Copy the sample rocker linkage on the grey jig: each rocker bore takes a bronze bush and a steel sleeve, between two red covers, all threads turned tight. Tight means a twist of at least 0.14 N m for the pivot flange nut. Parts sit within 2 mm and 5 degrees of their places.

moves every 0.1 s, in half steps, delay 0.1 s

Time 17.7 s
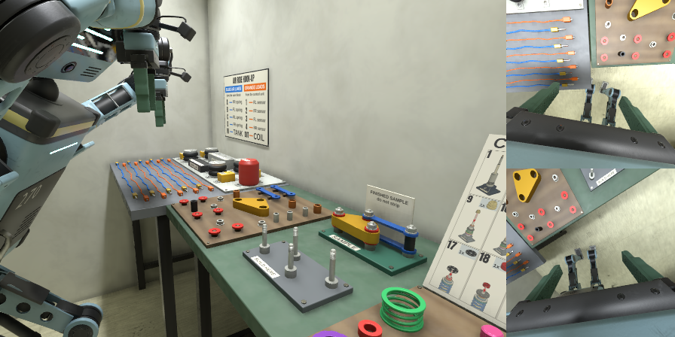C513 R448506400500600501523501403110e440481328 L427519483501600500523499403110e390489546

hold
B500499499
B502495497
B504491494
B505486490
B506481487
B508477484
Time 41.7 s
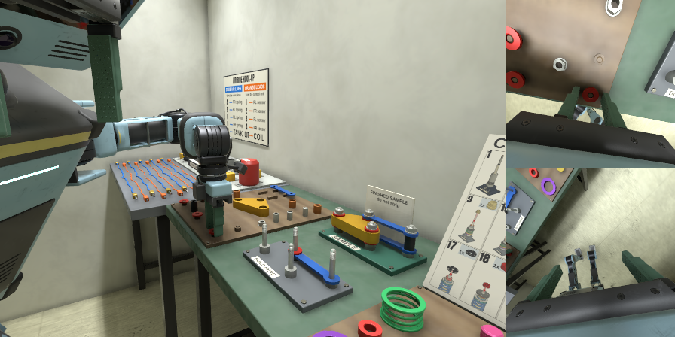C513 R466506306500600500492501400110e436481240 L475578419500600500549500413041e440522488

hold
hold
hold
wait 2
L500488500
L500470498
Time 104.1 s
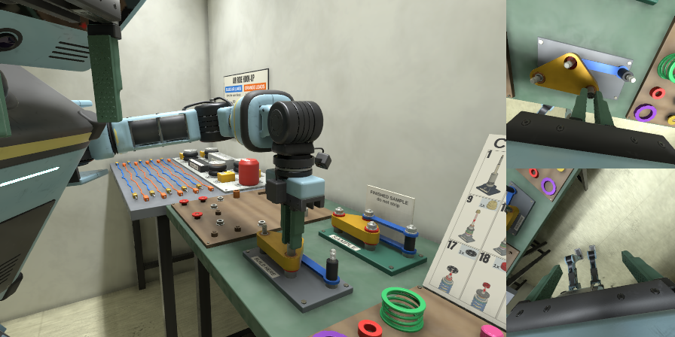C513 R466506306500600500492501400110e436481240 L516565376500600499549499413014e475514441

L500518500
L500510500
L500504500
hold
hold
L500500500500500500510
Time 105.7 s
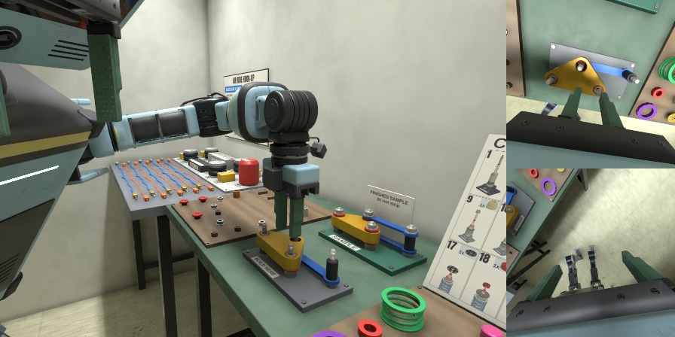C513 R466506305500600501492501400110e436481240 L514560383500600499548499413034e473512445

L471496605
L471500607
L469502607e444506580
L469500609e434504579
L469498607e433508572
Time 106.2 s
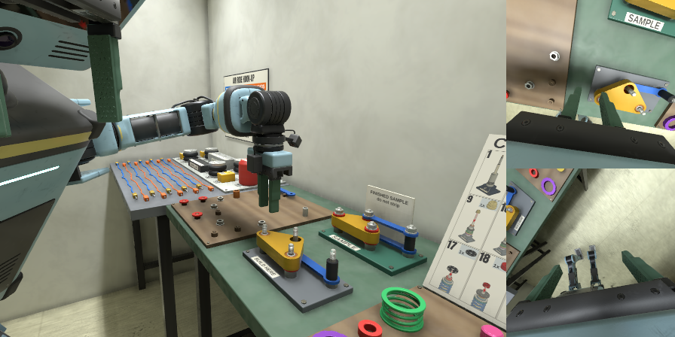C513 R466506306500600501492501400110e436481240 L506559412501600499548499413034e459514469

L471500607e430512566
L471500607e426510560
L471500607
L469500607
L469500609
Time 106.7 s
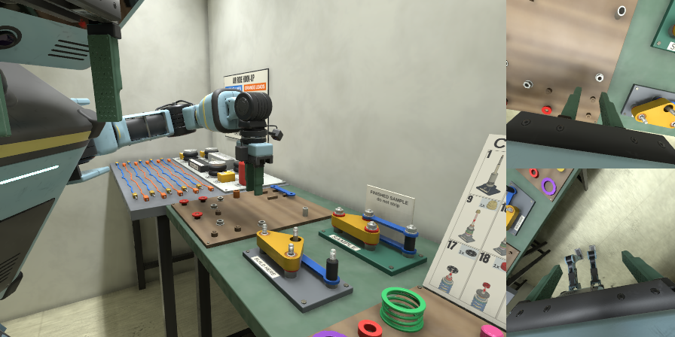C513 R466506306501600501492501400110e436481240 L498559441501600499548499413034e440516487

L471500609
L471500607
L471500607
L471502607
L471506607
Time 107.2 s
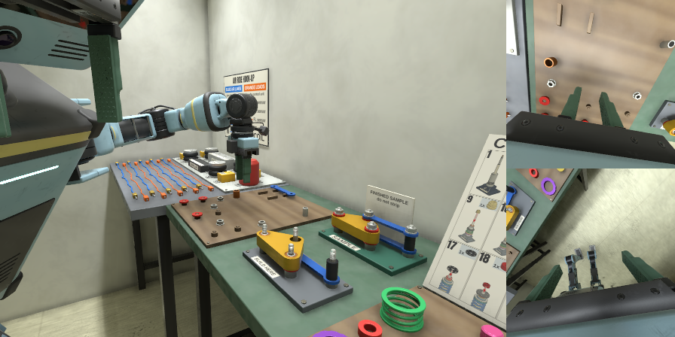C513 R466506306500600501492501400110e436481240 L489559471501600499549499413034e420520496

L472516599
L476530582
L485538559
L492536529
L497524510
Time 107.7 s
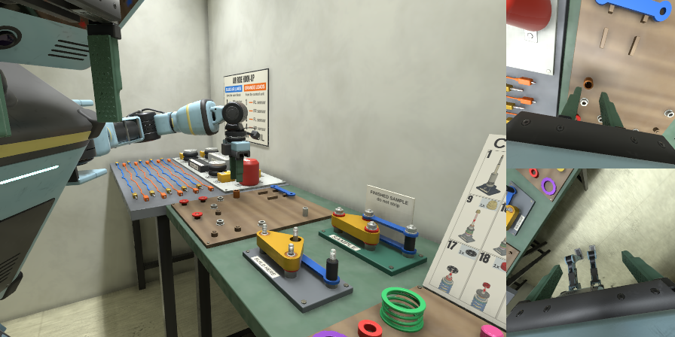C513 R466506306501600501492501400110e436481240 L483566493501600499549499413034e408522499

L500510500
hold
hold
L500500500
L500504500
L500512500
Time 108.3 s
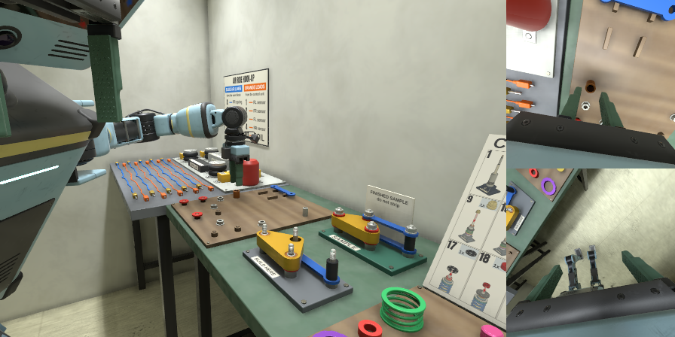C513 R466506306500600500492501400110e436481240 L483569493501600500549499413034e407523499

L500524500
L502532500
L500528500
L500518500
hold
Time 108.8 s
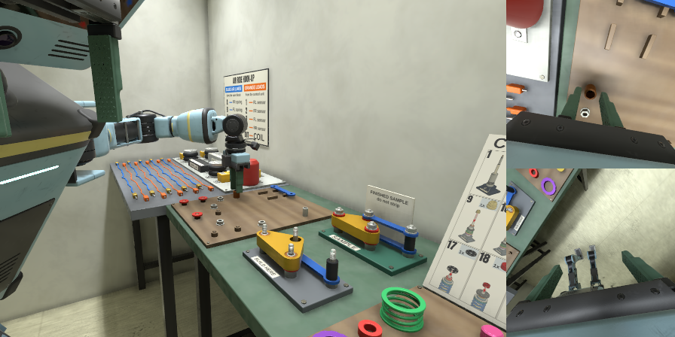C513 R466506306500600500492501400110e436481240 L483575493501600500549500413034e406523499

L500502500
L500500498500500500466
hold
hold
hold
hold
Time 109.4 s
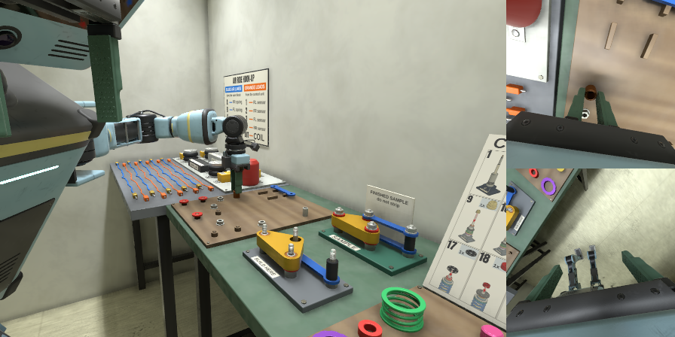C513 R466506306500600500492501400110e436481240 L483575493501600500549500413021e406523499

hold
L500486500
L500470500
L503444492
L508426481
L515428460
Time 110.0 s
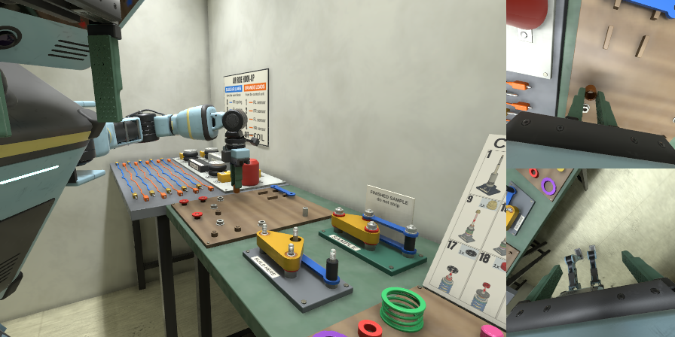C513 R466506306500600500492501400110e436481240 L484569493501600500549499413021e407523499

L521442440
L530464419
L536482404
L537494396
L537500396e567490478
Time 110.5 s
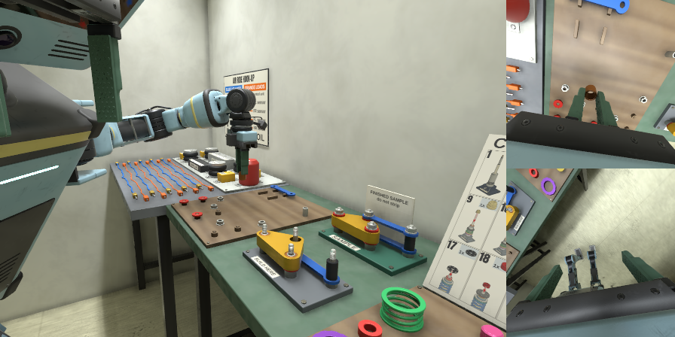C513 R466506306500600500492500400110e436481240 L490555475501600500549500413021e419521497

L537502396e570488472
L537500396e571490466
L537500398e573490461
L539500398
L537500398
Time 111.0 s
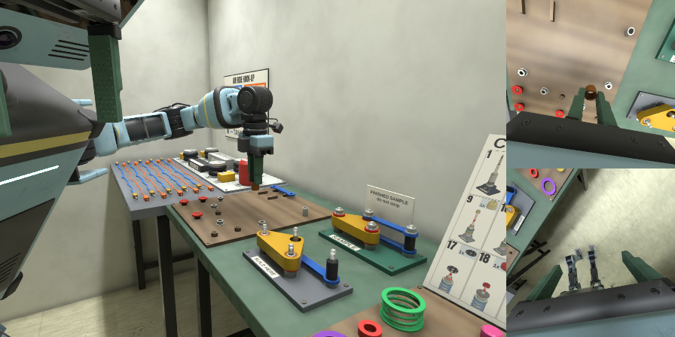C513 R466506306500600500492500400110e436481240 L500555446500600500549500413021e438518488

L537500396
L537500396
L537500394e567492432
L537500396e561486427
L537500398
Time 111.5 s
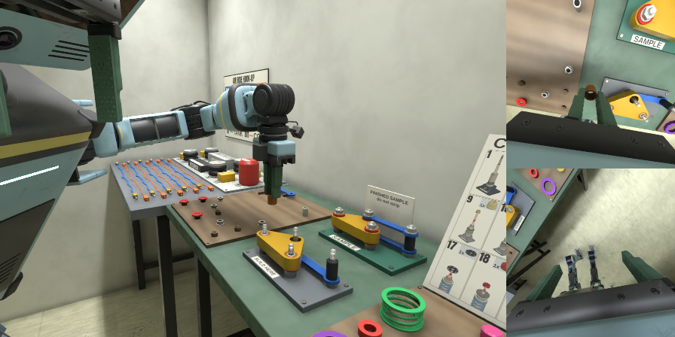C513 R466506306500600500492500400110e436481240 L511555417500600500549500413021e458517471

L536500404
L530504415
L521504440
L512506465
L506504487
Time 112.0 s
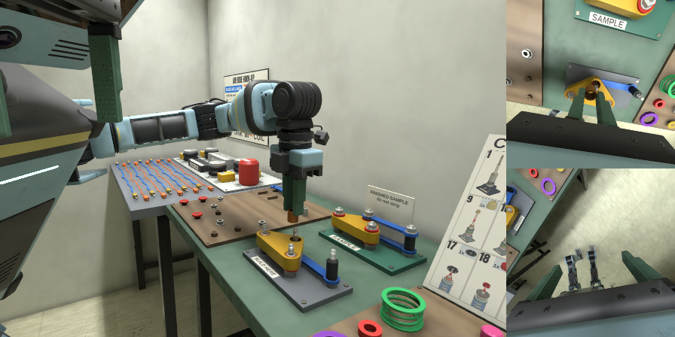C513 R466506305500600500492500400110e436481240 L519556393500600500549500413021e471515452

hold
L500500500
hold
L500502500
L500504500
L502508500
L502516500
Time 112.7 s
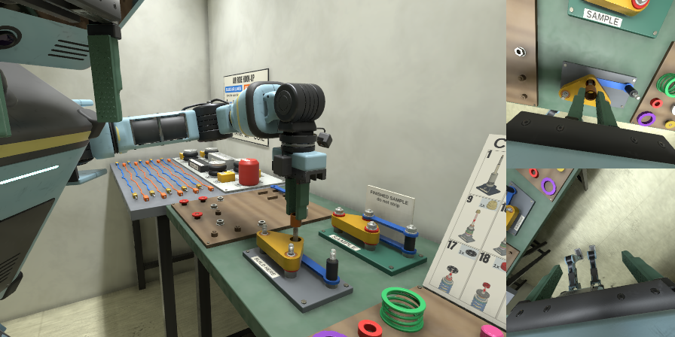C513 R466506306500600500492501400110e436481240 L520557391500600499549499413021e472516450

L500524500
L500526500
L500524500
L498522500
L500518500
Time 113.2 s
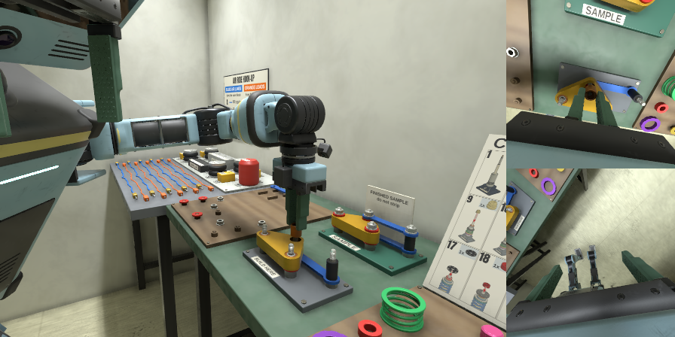C513 R466506306500600500492501400110e436481240 L520563391500600500549499413021e472519450

L500518502e500500502
L500520502
L500516500
L500510500
hold
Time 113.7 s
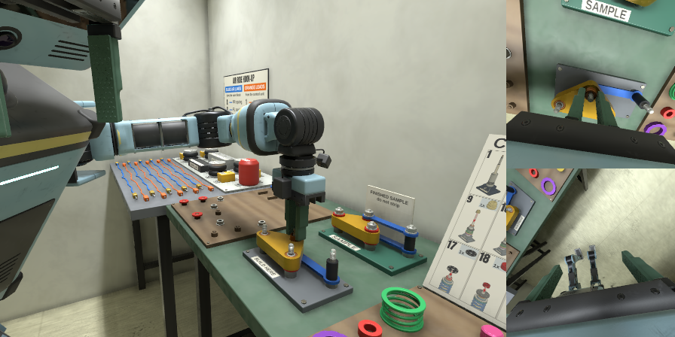C513 R466506306500600501492501400110e436481240 L520568391500600499549499413021e472520451

L500502500
hold
hold
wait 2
L500500500500500500510
L500500500500500500509
